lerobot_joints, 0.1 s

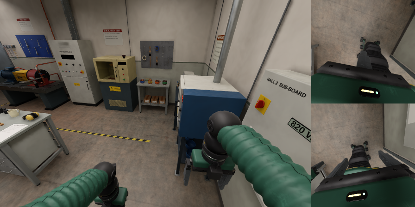R joints 7 -7 16 101 2 87 9, 364 -134 1368, 0 0 -100, 0 -100 0, 110. L joints -2 -8 -2 138 0 50 0, 316 197 1182, 0 0 -100, 0 -100 0, 0. Torso joints 802. Base. Head 6 29. Camera 123 11 1816, 87 9 -49, 10 -99 0
{"right_j1.pos": 6.8, "right_j2.pos": -7.3, "right_j3.pos": 16.3, "right_j4.pos": 100.6, "right_j5.pos": 2.0, "right_j6.pos": 86.6, "right_j7.pos": 9.2, "right_grip.pos": 100, "left_j1.pos": -2.0, "left_j2.pos": -8.1, "left_j3.pos": -1.7, "left_j4.pos": 137.6, "left_j5.pos": -0.2, "left_j6.pos": 50.2, "left_j7.pos": 0.4, "left_grip.pos": 0, "t1.pos": 801.6, "forward.pos": 0.0, "left.pos": 0.0, "turn_left.pos": 0.0, "pan.pos": 6.0, "tilt.pos": 29.0}

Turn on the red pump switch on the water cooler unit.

{"right_j1.pos": 6.8, "right_j2.pos": -7.3, "right_j3.pos": 16.2, "right_j4.pos": 100.6, "right_j5.pos": 2.1, "right_j6.pos": 86.4, "right_j7.pos": 9.1, "right_grip.pos": 100, "left_j1.pos": -2.1, "left_j2.pos": -7.9, "left_j3.pos": -1.5, "left_j4.pos": 137.4, "left_j5.pos": -0.3, "left_j6.pos": 50.3, "left_j7.pos": 0.7, "left_grip.pos": 0, "t1.pos": 801.6, "forward.pos": -11.3, "left.pos": 5.2, "turn_left.pos": 7.4, "pan.pos": 5.9, "tilt.pos": 29.1}
